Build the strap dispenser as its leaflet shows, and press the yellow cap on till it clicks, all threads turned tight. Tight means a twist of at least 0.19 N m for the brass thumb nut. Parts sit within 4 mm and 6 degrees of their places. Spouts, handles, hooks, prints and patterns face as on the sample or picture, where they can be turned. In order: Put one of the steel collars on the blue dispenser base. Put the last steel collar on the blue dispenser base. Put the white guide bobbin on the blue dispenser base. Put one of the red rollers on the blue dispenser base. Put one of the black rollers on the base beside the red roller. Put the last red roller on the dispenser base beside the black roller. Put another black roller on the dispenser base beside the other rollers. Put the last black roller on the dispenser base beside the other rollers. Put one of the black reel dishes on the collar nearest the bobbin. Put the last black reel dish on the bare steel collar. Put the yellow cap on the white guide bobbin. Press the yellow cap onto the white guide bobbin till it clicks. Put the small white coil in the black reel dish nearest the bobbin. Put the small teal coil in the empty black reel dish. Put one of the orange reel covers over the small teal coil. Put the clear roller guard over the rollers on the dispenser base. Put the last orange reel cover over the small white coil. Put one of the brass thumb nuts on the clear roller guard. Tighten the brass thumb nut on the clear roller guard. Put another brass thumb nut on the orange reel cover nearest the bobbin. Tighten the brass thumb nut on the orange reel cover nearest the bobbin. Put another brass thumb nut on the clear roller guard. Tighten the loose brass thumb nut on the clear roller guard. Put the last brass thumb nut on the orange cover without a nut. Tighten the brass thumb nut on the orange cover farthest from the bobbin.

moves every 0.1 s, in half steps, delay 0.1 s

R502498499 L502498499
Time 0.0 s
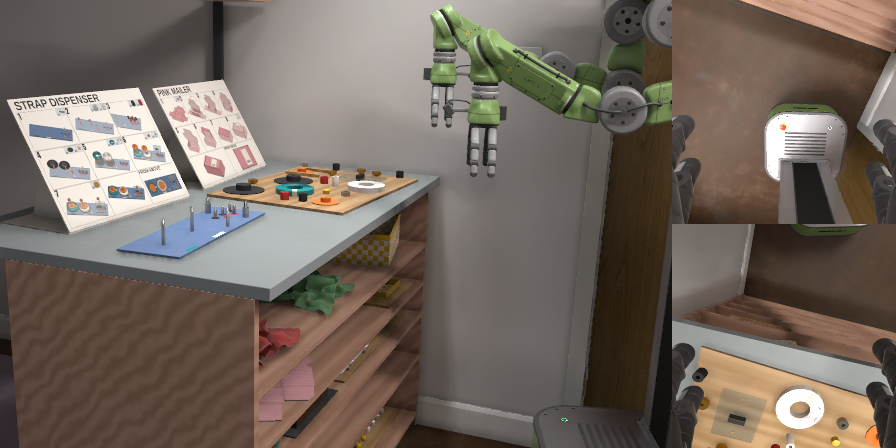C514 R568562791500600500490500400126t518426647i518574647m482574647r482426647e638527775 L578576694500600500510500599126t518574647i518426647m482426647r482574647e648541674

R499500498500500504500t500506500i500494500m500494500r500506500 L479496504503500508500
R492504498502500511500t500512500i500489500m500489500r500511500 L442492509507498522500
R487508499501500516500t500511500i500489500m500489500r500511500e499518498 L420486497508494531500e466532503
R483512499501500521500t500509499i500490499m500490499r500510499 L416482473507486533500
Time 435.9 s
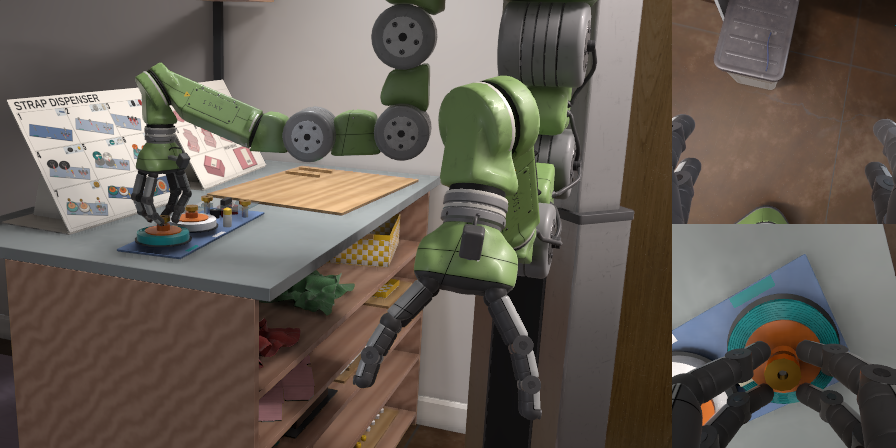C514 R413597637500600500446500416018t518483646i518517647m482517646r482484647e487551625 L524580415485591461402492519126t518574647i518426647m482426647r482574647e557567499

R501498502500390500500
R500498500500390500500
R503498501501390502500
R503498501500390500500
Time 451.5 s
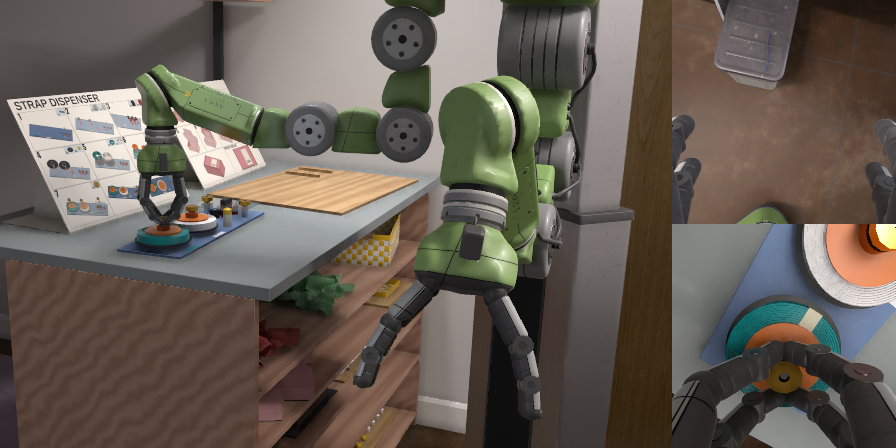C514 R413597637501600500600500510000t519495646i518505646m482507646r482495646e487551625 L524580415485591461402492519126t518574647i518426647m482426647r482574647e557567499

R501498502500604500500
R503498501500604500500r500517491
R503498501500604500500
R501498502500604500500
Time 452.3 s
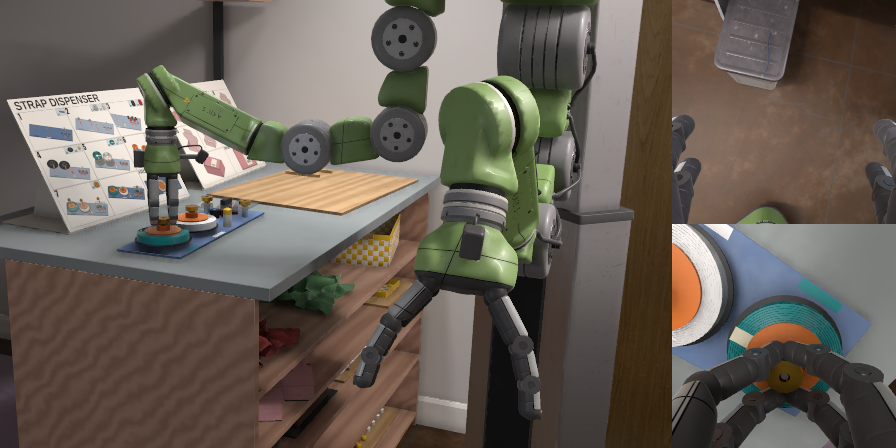C514 R413597637500600500509500400000t519495646i518506646m482507646r482495646e486557626 L524580415485591461402492519126t518574647i518426647m482426647r482574647e557566500

R501498502500604500500
R501498502500604500500e496504500
R501498502500604500500e499498498
R501498502500604500500e499498498
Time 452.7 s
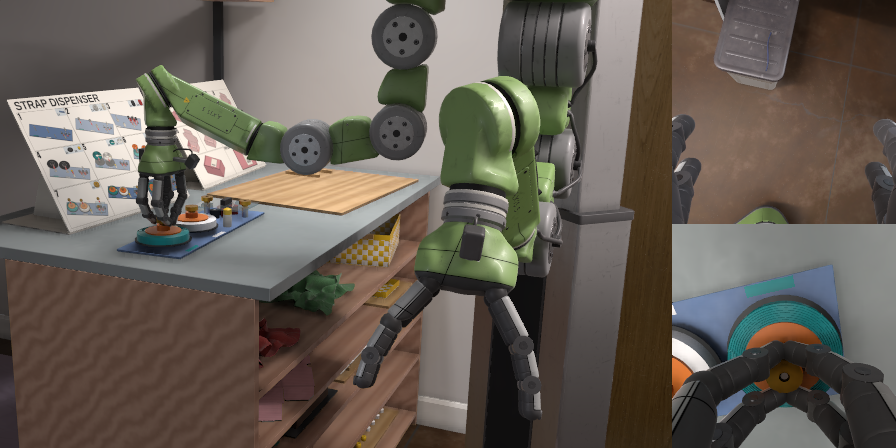C514 R413598637500600500435500424000t519495646i518505646m482507646r482496646e485558626 L524580415485591461402492519126t518574647i518426647m482426647r482574647e557566500

R501498502501604502500t500512494i500483491m500484492r500515492e499500498
R501498502501604502500t500514493i500481490m500482491r500517491
R501498502498604501500
R501498502498604501500
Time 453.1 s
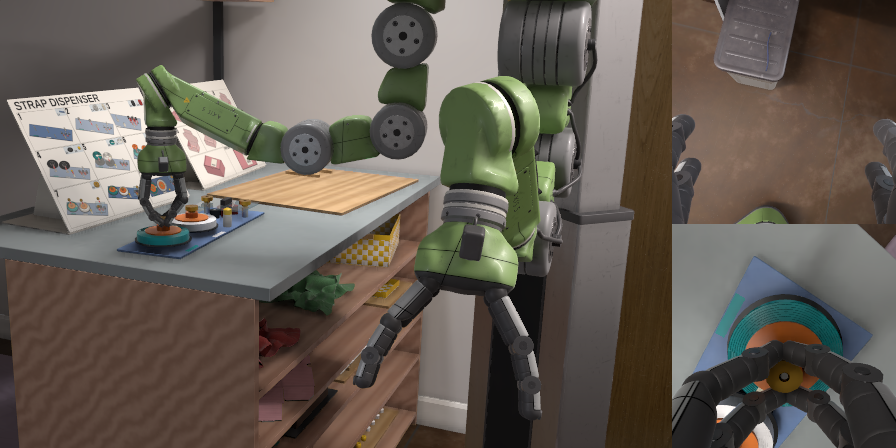C514 R413598637500600501400500492000t519494647i518505646m482507646r482496645e485559626 L524580415485591461402492519126t518574647i518426647m482426647r482574647e557566500

R501498502500606500500
R503498501500606500500
R504500500500590500500
R504498500500560500500
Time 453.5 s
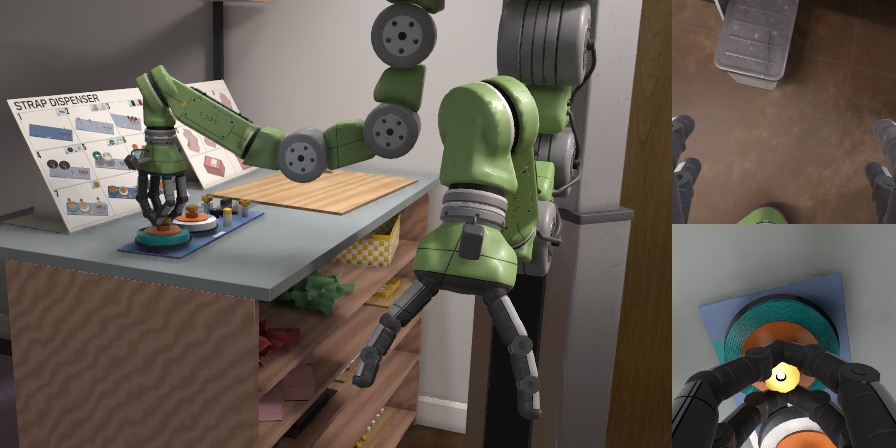C514 R413598637500600500423500564000t520495646i518502645m482507646r482497645e484563626 L524580416485591461402492519126t518574647i518426647m482426647r482574647e557566500

R503498501500542500500t499512494i500487493m500486493r500511494
R501498502500536500500t499514493i500485492m500483491r500512493
R501500502500534500500t499515492i500484491m500481490r500513493
R502500499500534500500
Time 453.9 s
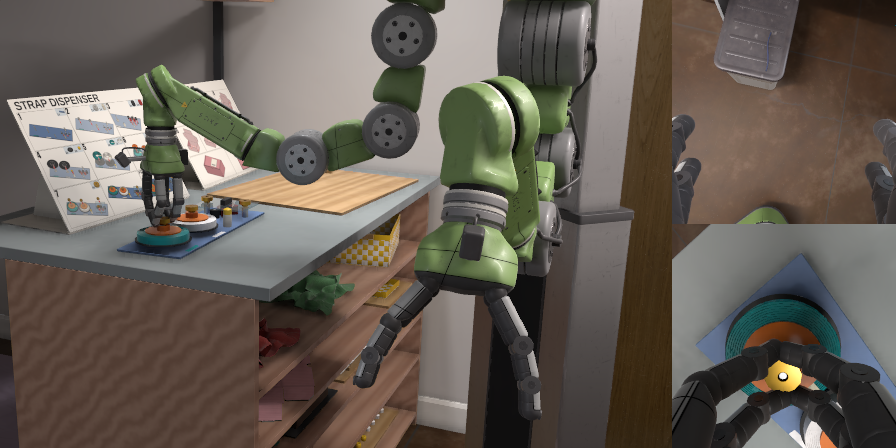C514 R413597637500600500448500586000t520493647i518502645m482508646r482500643e484563626 L524580415485591461402492519126t518574647i518426647m482426647r482574647e557566500

R502500499500526500500
R500500500500514500500r500511494
R501500502500496500500
hold
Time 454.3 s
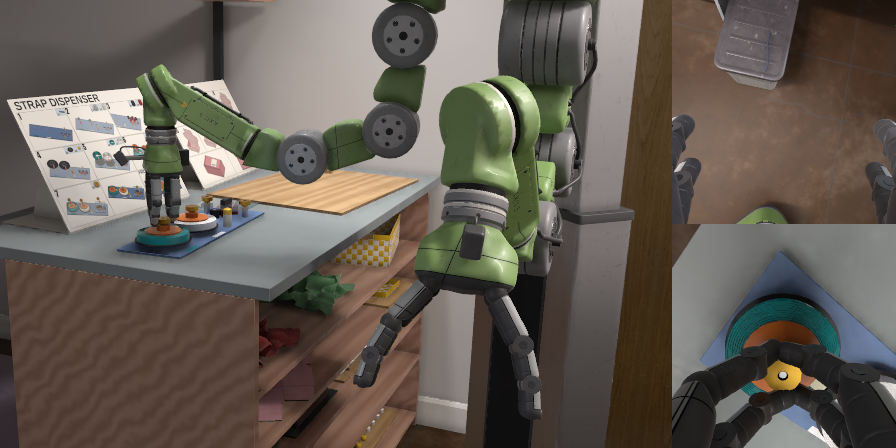C514 R413597637500600500461500592000t520493647i518502645m482510647r482501643e484562626 L524580415485591461402492519126t518574647i518426647m482426647r482574647e557566500

Rm500478489
hold
hold
R500500500500486500500t499516492
R500498500500472500500t499509495i500492495m500486493r500504498
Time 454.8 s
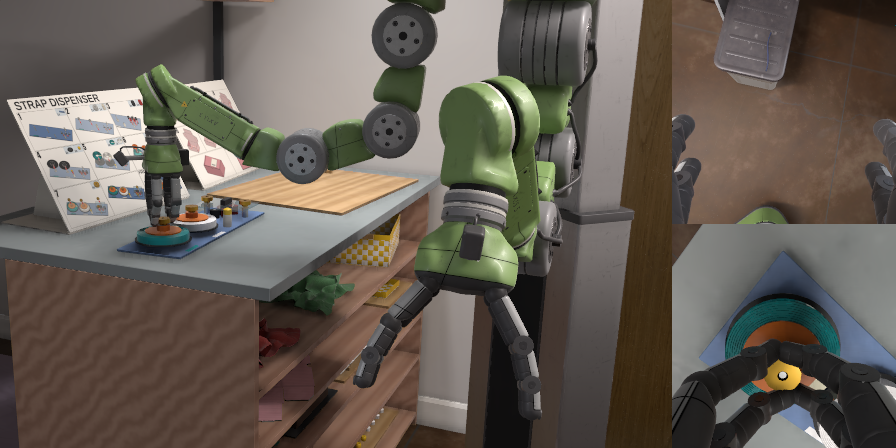C514 R413597637500600500457500590000t520493647i518503645m482510647r482501643e484562626 L524580415485591461402492519126t518574647i518426647m482426647r482574647e557566500

R501498502500480500500t499498498i500505499m500498497r500491502
Rt499491499i500512501m500506499r500484503
Rt499491500i500513502m500506500r500484504
Ri500513503r500484504
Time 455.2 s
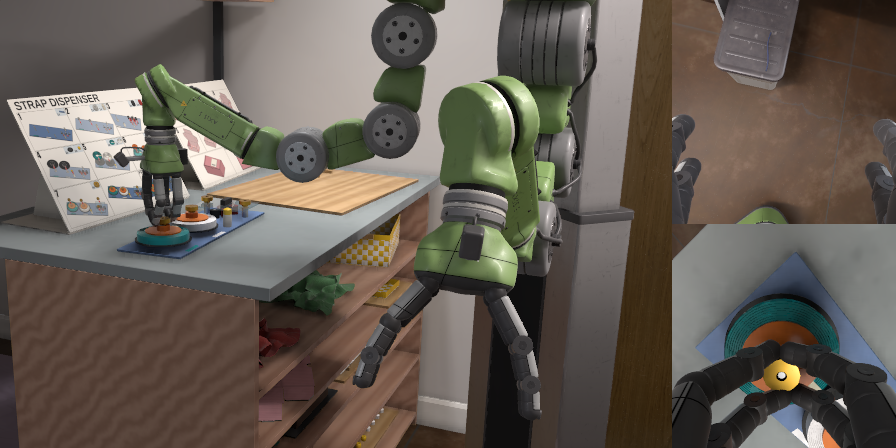C514 R413597637501600501446500584006t519487646i518509645m482512646r482493644e484562626 L524580415485591461402492519126t518574647i518426647m482426647r482574647e557566500

Ri500506501r500489502
Ri500501500r500497500
Rm500501500r500501500
Rr500503500
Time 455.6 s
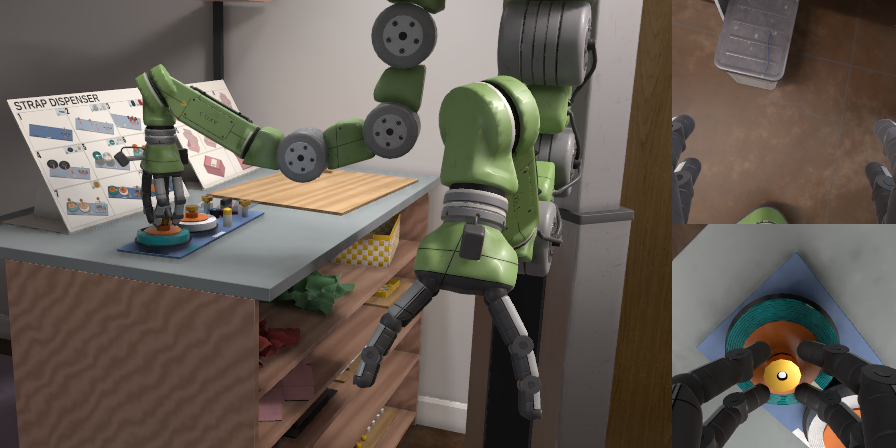C514 R413597637501600501447500585018t519483647i518517647m482516647r482482647e484562626 L524580415485591461402492519126t518574647i518426647m482426647r482574647e557566500

Rt500497500i500503500m500504500r500499500
R502500499498498501500t500492500i500508500m500509500r500493500
R503500498498492501500
R503498501498456501500
R503498501500416500500
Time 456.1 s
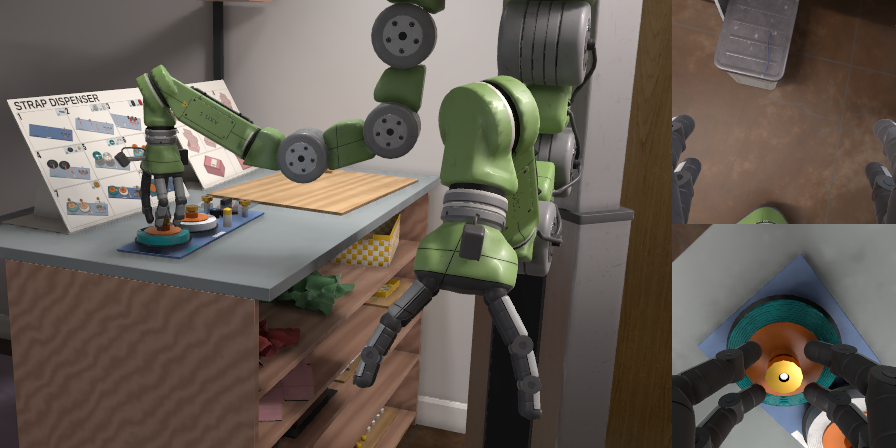C514 R413597637500600500435500576033t519476647i518524647m482524647r482476647e484562626 L524580415485591461402492519126t518574647i518426647m482426647r482574647e557566500

R503500501500398500500
R500498500500394500500
R501498502500394500500
R501498502498402501500
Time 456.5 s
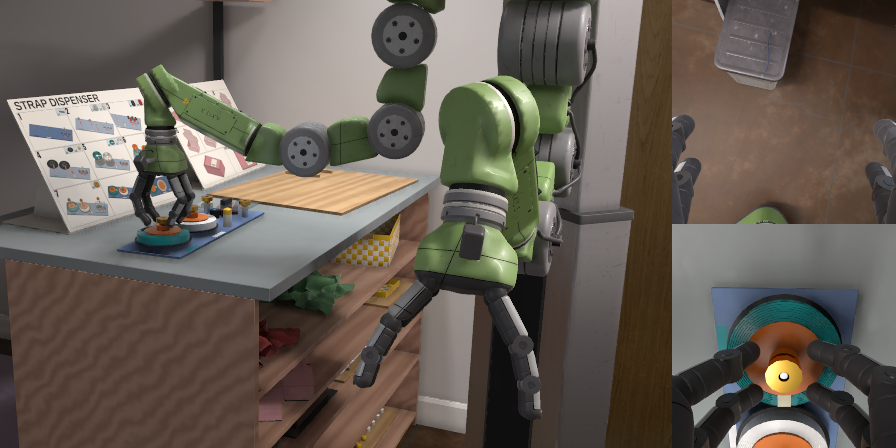C514 R413597637500600500400500507033t519475647i518525647m482525647r482475647e485558626 L524580415485591461402492519126t518574647i518426647m482426647r482574647e557566500

R499500510498438501500
R498500520500478500500
R498498523
R497498518
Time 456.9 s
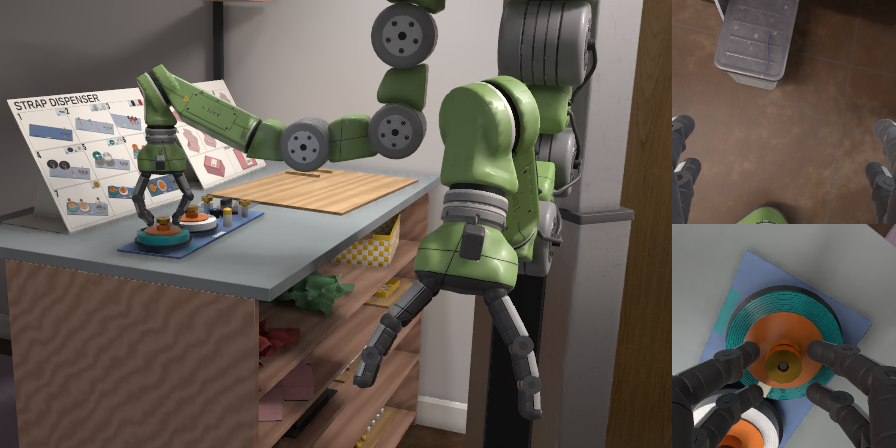C514 R412597640500600499402500479034t519475647i518525647m482525647r482475647e485557627 L524580415485591461402492519126t518574647i518426647m482426647r482574647e557566500

R499498510
hold
hold
hold
R503498501501500502500t500502499i500497499m500496499r500504499
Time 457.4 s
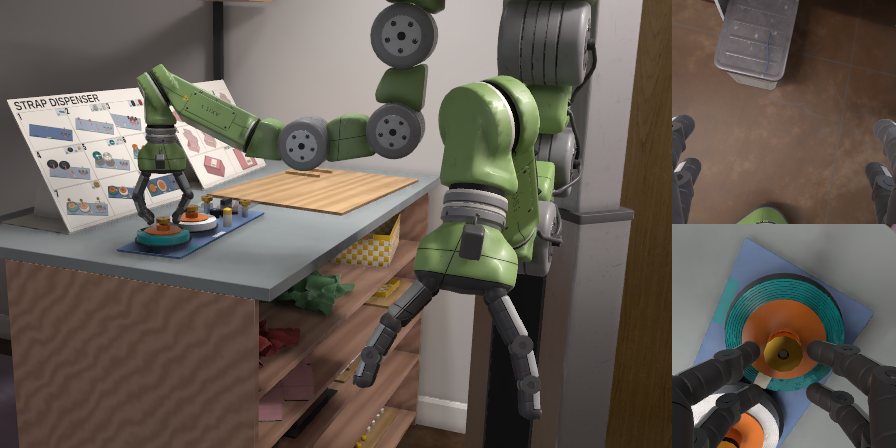C514 R412597641500600499402500480034t519475647i518525647m482525647r482475647e484557628 L524580415485591461402492519126t518574647i518426647m482426647r482574647e557566500

R503498501501502502500t500509497i500487496m500486496r500514496
Rt500504500i500496500m500495500r500505500
Rt500502501i500501501m500497501r500503501
Rt500496501i500503501m500499502r500501502
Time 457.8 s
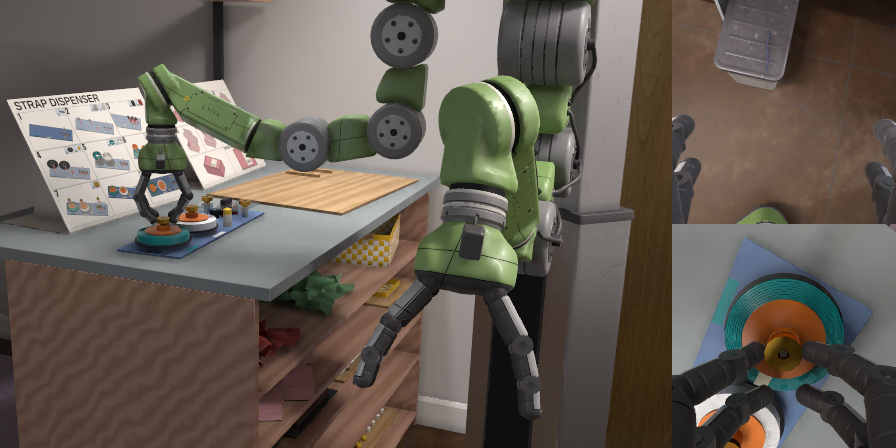C514 R412597641500600500402500481026t519479646i518521646m482518646r482482646e485557627 L524580415485591461402492519126t518574647i518426647m482426647r482574647e557566500

Rm500497501r500503501
R500500500m500495500r500505500
Rm500495500r500505500
Rm500495500r500505500
Rm500495500r500505500
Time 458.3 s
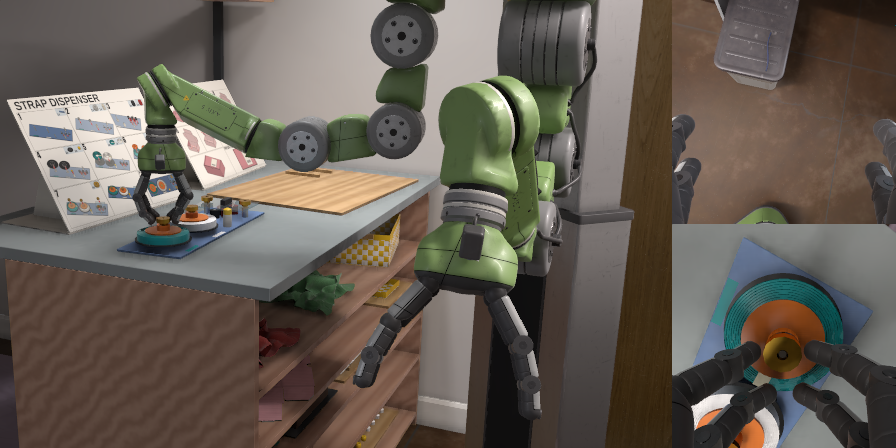C514 R412597641500600500402500481031t519476646i518523646m482513647r482488647e485557627 L524580415485591461402492519126t518574647i518426647m482426647r482574647e557566500

Rm500495500r500505500
Rm500494500r500506500
Rt500502500i500497500m500497499r500503499
Rt500515495i500479492m500480489r500520489
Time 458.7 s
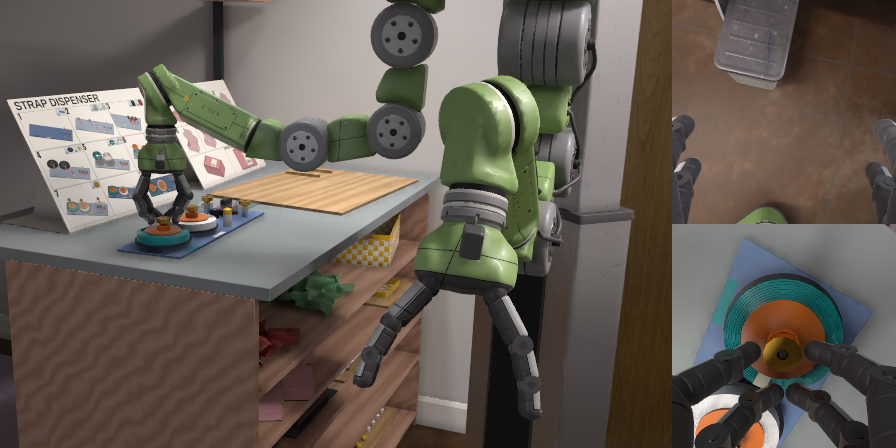C514 R412597641500600500402500481031t519476646i518523646m482507647r482493647e485557627 L524580415485591461402492519126t518574647i518426647m482426647r482574647e557566500

Rt500501500i500499500m500497499r500503499
Rt500501500i500497499m500495498r500505498
Rt500514495i500479492m500478488r500522488
Rt500527487i500463480m500463473r500537473
Rt500531484i500458474m500459467r500541467
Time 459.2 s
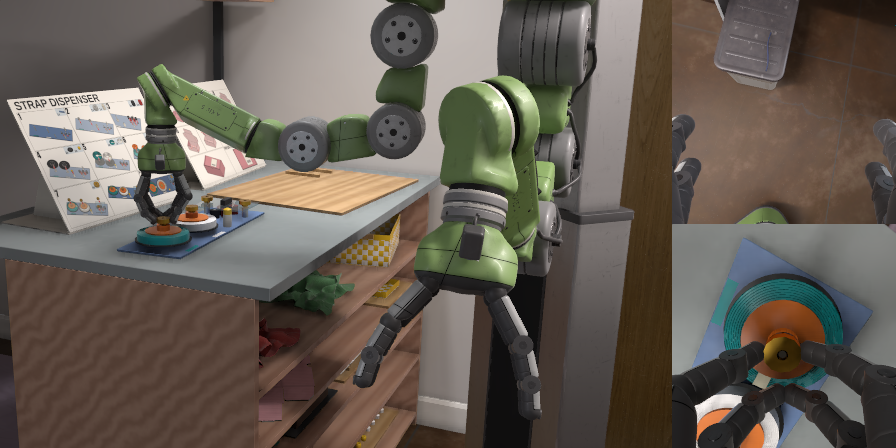C514 R412597641500600500402500480021t519481645i518517645m482505646r482495646e485557627 L524580415485591461402492519126t518574647i518426647m482426647r482574647e557566500

Rm500459467r500541467
Rt500530484
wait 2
R506498501500516500500
R507498503500530500500
